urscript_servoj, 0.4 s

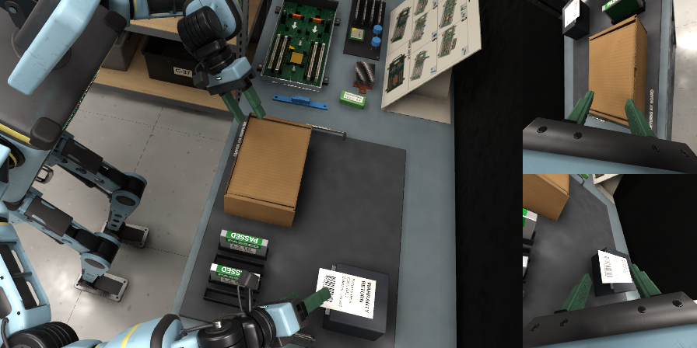R joints 97 47 -49 75 -77 51 -103, 718 -266 121, 59 68 -44, 58 2 81, 68. L joints 112 37 -60 127 -119 91 -26, 512 88 164, 60 -30 -74, -72 19 -66, 56. Torso joints 342. Base. Camera 639 -531 942, -7 52 -85, 97 23 6
servoj([1.6906, 0.8196, -0.8637, 1.3134, -1.3420, 0.8898, -1.7943]) # right
rq_move(97) # right
servoj([1.9495, 0.6418, -1.0497, 2.2117, -2.0696, 1.5875, -0.4591]) # left
rq_move(125) # left
set_torso([0.342])
set_base([0.000, 0.000, 0.0000])

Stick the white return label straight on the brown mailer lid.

servoj([1.7116, 0.7062, -0.8880, 1.1951, -1.3742, 0.8666, -1.8296]) # right
servoj([1.9488, 0.6418, -1.0504, 2.2139, -2.0718, 1.5873, -0.4577]) # left
set_base([0.000, 0.000, 0.0001])
